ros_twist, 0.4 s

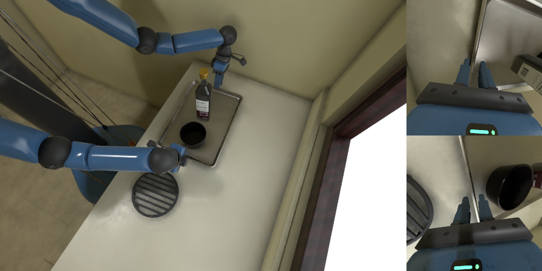R 561 73 42, -2 42 -91, -5 91 42, 23. L 539 470 42, 2 -30 -95, 5 -95 30, 23. Camera 766 -146 828, -19 39 -90, 90 44 0

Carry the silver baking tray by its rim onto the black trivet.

right_twist: {linear: {x: -0.001, y: 0.021, z: -0.046}, angular: {x: 0.00, y: 0.00, z: 0.00}}
right_gripper: {position: 0.023}
left_twist: {linear: {x: 0.001, y: -0.014, z: -0.048}, angular: {x: 0.00, y: 0.00, z: 0.00}}
left_gripper: {position: 0.023}
